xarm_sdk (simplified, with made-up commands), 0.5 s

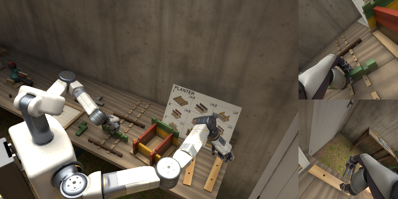R 748 -363 995, 0 0 -100, 41 -91 0, 54, tips 15 12 124, 24 81 125, 6 81 125, -10 40 66, -22 39 59. L 447 175 897, 0 0 -100, -91 -40 0, 8, tips 14 -34 124, 25 -57 126, 5 -58 125, -10 -40 62, -21 -39 56. Base. Camera -14 -735 1994, 47 60 -64, 80 -60 2
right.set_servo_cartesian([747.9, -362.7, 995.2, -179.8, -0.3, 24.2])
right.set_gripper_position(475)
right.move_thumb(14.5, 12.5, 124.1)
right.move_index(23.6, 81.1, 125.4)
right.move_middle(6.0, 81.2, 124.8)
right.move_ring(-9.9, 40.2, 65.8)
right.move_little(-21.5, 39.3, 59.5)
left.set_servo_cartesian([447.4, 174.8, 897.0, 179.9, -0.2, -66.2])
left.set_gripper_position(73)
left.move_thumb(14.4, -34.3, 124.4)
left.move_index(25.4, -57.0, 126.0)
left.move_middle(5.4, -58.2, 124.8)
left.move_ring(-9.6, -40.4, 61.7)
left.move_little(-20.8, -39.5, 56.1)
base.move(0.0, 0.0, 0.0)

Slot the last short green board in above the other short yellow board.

right.set_servo_cartesian([747.7, -362.9, 995.7, -179.8, -0.3, 24.2])
right.set_gripper_position(478)
right.move_thumb(14.7, 12.2, 124.1)
right.move_index(23.6, 81.3, 125.5)
right.move_middle(6.0, 81.3, 124.9)
right.move_little(-21.0, 39.7, 58.8)
left.set_servo_cartesian([455.7, 138.3, 999.0, 180.0, 0.2, -67.6])
left.set_gripper_position(0)
left.move_thumb(17.9, -61.1, 112.7)
left.move_index(21.5, -42.6, 120.2)
left.move_middle(5.0, -47.3, 119.2)
left.move_ring(-9.5, -41.4, 57.2)
left.move_little(-20.8, -40.0, 53.1)
